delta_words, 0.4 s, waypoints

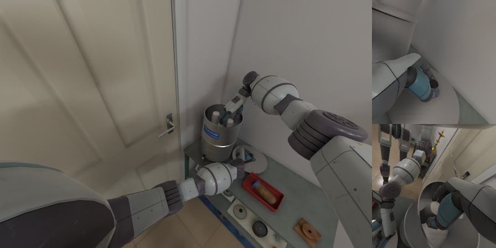R 262 539 619, 1 100 0, -91 1 -42, 55, tips 21 20 153, 30 96 155, 6 96 154. L 457 815 571, 82 54 20, 23 0 -97, 11, tips 21 -36 153, 23 -80 154, 9 -56 78. Base. Camera 857, 0 67 74, 100 0 0

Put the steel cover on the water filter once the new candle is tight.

R down 2 cw 1 close 13t500506500i500492500m500492500 L right 0 tipaway 0 close 11t503472490i505528490m500500500 B500500500
